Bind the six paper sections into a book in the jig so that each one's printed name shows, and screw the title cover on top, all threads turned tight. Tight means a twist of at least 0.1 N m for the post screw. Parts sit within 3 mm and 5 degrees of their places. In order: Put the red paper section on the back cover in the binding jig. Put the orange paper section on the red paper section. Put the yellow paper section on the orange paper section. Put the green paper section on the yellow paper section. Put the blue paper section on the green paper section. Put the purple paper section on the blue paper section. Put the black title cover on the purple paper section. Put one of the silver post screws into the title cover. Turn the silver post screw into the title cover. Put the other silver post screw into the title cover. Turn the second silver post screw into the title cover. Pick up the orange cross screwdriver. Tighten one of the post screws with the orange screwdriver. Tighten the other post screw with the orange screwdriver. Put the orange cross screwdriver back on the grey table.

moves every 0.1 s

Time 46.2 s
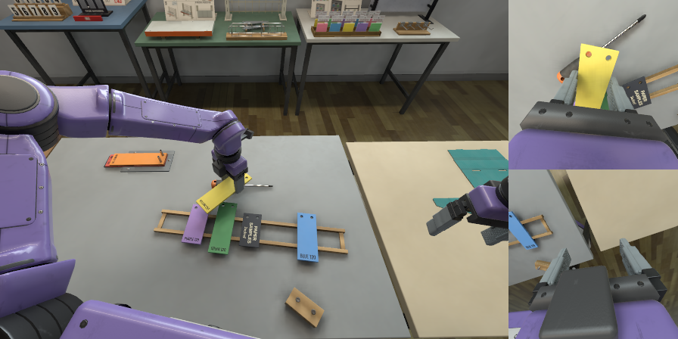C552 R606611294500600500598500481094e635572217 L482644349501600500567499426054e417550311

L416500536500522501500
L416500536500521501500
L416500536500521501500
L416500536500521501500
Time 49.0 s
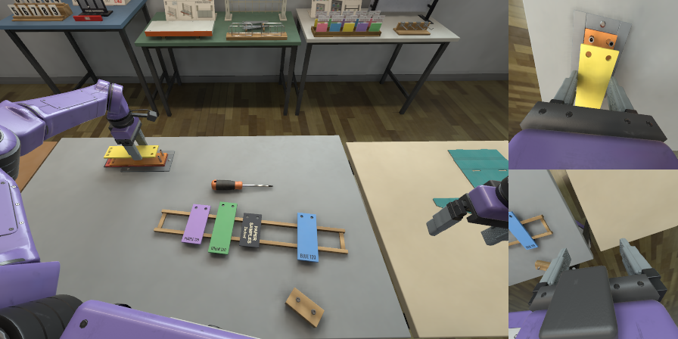C552 R606611294500600500598500481094e635572217 L403646383500600500502500400054e398563304

L513501499
L513501500
L510501500
L506502500
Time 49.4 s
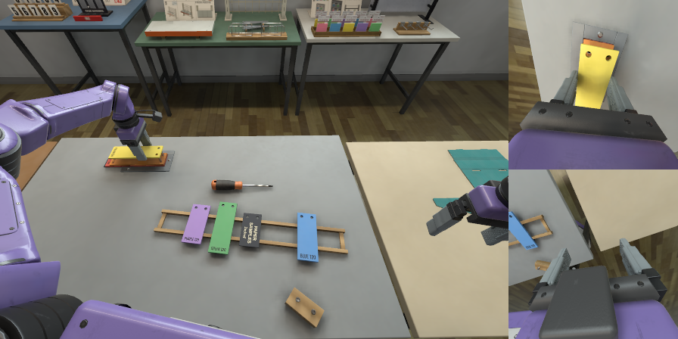C552 R606611294500600500598500481094e635572217 L407646383500600500502500400054e399562305

L502503500
L500503500
L500503500
L500503500
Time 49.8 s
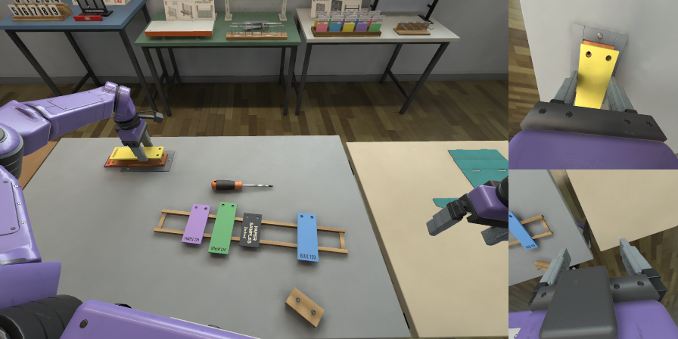C552 R606611294500600500598500481094e635572217 L407648383500600500501500400054e399563305

hold
L500501500
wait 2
L500503500
L500506500
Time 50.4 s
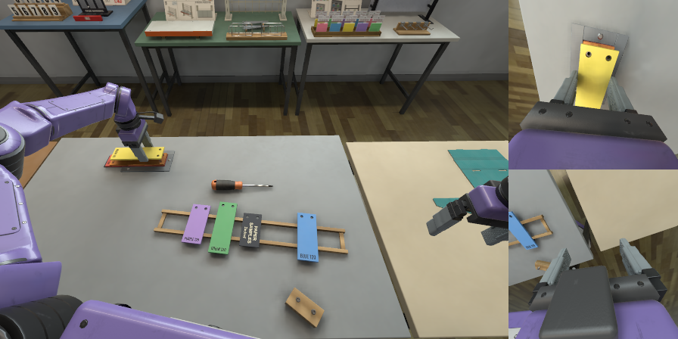C552 R606611294500600500598500481094e635572217 L407648383500600500501500400054e399563305

L500511500
L500514500
L500515500
L500512500
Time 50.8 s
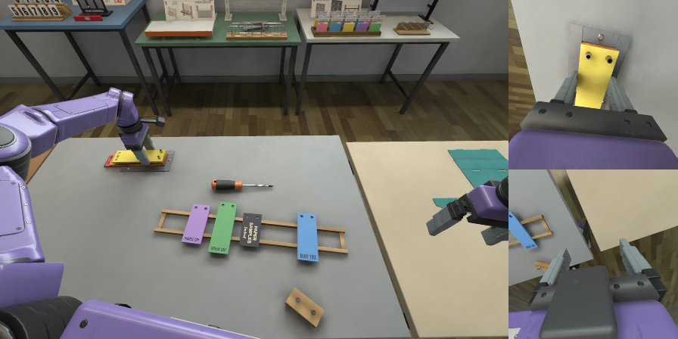C552 R606611294500600500598500481094e635572217 L407652383500600499501499400054e400565306

hold
L501503499500500500514
hold
hold
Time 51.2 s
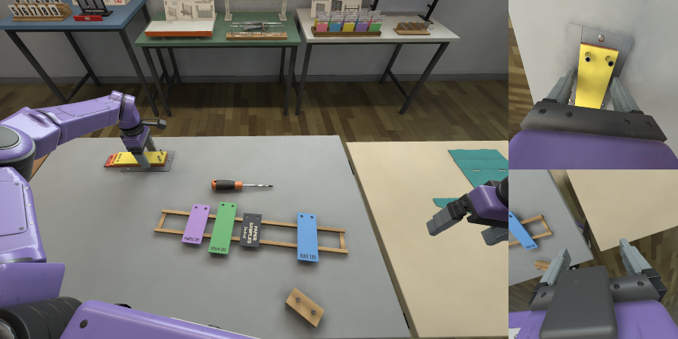C552 R606611294500600500598500481094e635572217 L407654383500600499501499400068e400566306

hold
L499499500
L499496500
L500491500
L501482500
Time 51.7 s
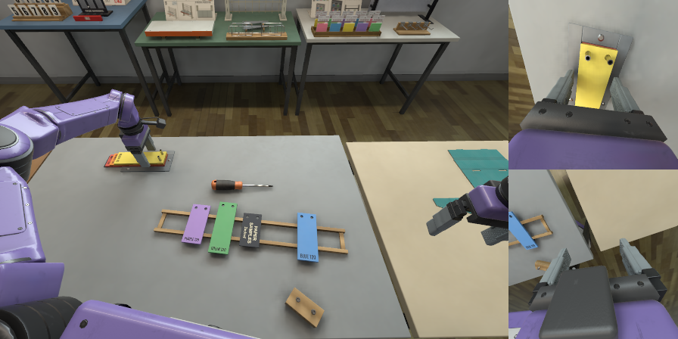C552 R606611294500600500598500481094e635572217 L407653383500600500501499400068e400566306

L502474498500499500500
L509470493500495500500
L518472485500490500500
L533481473500482501500
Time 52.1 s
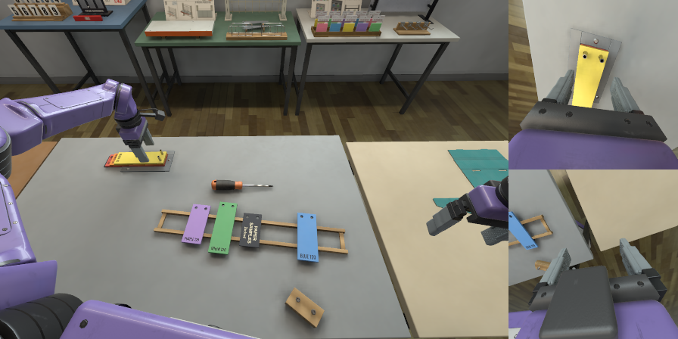C552 R606611294500600500598500481094e635572217 L411644380500600500508500400068e398561303

L545489463500475500500
L556496454500469500500
L561498450500466500500e491485486
L564500447500464500500
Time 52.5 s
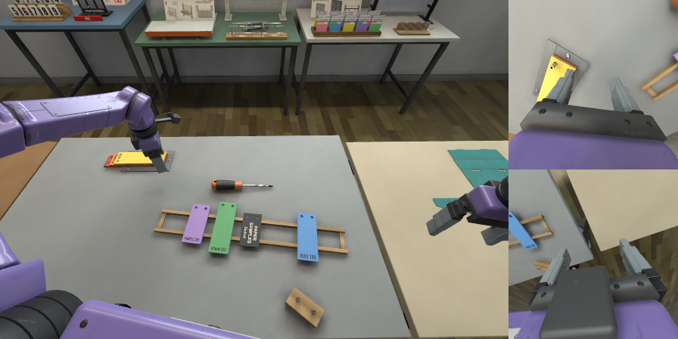C552 R606611294500600500598500481094e635572217 L426642368500600500537500407068e393555297

L564500446499464500500
L565501446499463499500
L565500447499463499500
L565501447500463500500
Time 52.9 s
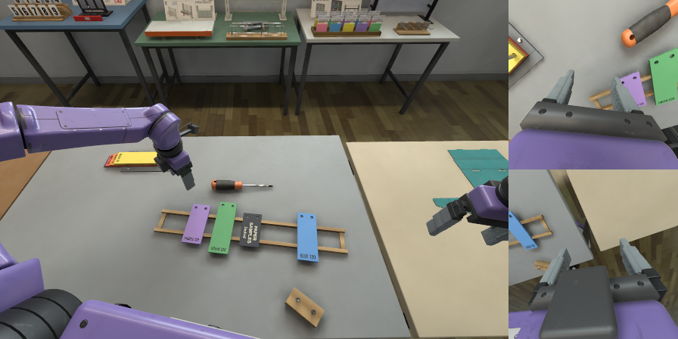C552 R606611294500600500598500481094e635572217 L450642348500600500575500434068e393552296

L565500446500464500500
L564501447500465500500
L562501449499466499500
L554503455499470499500
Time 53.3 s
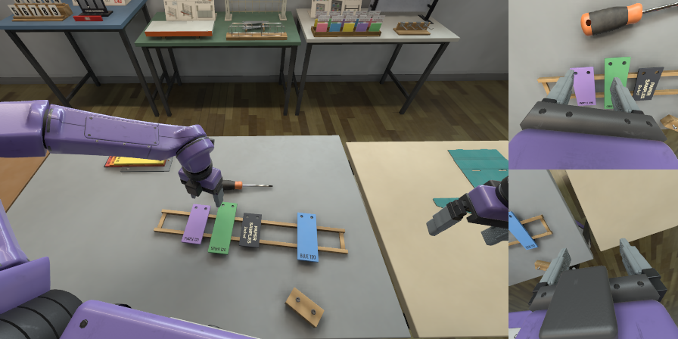C552 R606611294500600500598500481094e635572217 L470642331499600500595501468068e401549301

L543506463499475499500
L529508476500483499500
L517508486500490499500
L508506494
